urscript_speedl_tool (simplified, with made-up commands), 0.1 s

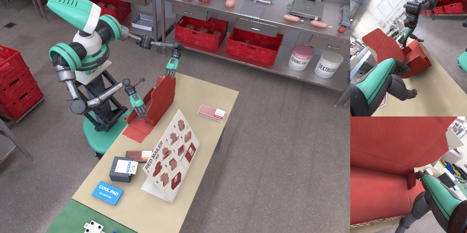R -207 1262 1113, 13 99 -1, 54 -8 -84, 96, tips 15 -36 105, 20 128 107, 4 130 108, -13 131 104, -31 125 83. L -32 1187 1373, -7 98 -18, 39 20 90, 54, tips 15 -12 125, 21 -82 126, 4 -80 125, -13 -82 122, -28 -84 109. Base. Camera 2119, 1 77 64, 100 -1 0

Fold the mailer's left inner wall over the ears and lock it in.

right: speedl(in_tool([0.000, 0.000, 0.000, 0.00, 0.00, 0.00]), a=5)
right: rq_move(0)
right: set_thumb([0.000, 0.000, 0.000])
right: set_index([0.000, 0.000, 0.000])
right: set_middle([0.000, 0.000, 0.000])
right: set_ring([0.000, 0.000, 0.000])
right: set_little([0.000, 0.000, 0.000])
left: speedl(in_tool([-0.002, 0.082, 0.005, 0.00, 0.00, 0.00]), a=5)
left: rq_move(104)
left: set_thumb([0.000, 0.000, 0.000])
left: set_index([0.000, 0.000, 0.000])
left: set_middle([0.000, -0.012, 0.002])
left: set_ring([0.000, 0.000, 0.000])
left: set_little([0.000, 0.000, 0.000])
set_base([0.000, 0.000, 0.00])
